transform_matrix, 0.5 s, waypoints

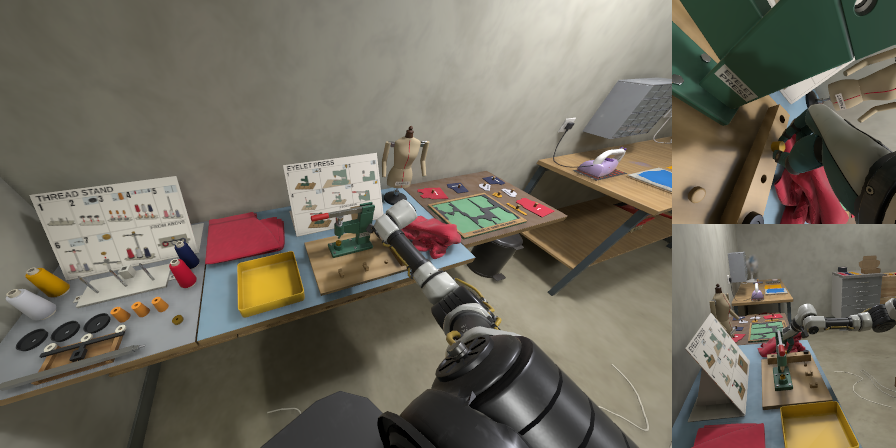R 473 -617 71, -12 -32 -94, 93 -37 0, 4, tips 16 33 124, 16 59 125, 7 44 63, -10 41 57, -22 41 51. Base. Head -35 39. Camera 75 -56 675, 62 -44 -65, -57 -82 1
matrix: 0.351 0.928 -0.123 0.473 0.873 -0.372 -0.316 -0.617 -0.339 0.003 -0.941 0.071; gripper: 0.004; thumb: 0.016 0.033 0.124; index: 0.016 0.059 0.125; middle: 0.007 0.044 0.063; ring: -0.010 0.041 0.057; little: -0.022 0.041 0.051
base: 0.000 0.000 0.000
head: -0.612 0.683

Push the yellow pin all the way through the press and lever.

matrix: 0.397 0.916 -0.064 0.473 0.865 -0.396 -0.309 -0.615 -0.308 0.068 -0.949 0.116; gripper: 0.000; thumb: 0.020 0.066 0.109; index: 0.022 0.027 0.109; middle: 0.007 0.045 0.063; ring: -0.010 0.042 0.056; little: -0.021 0.042 0.051
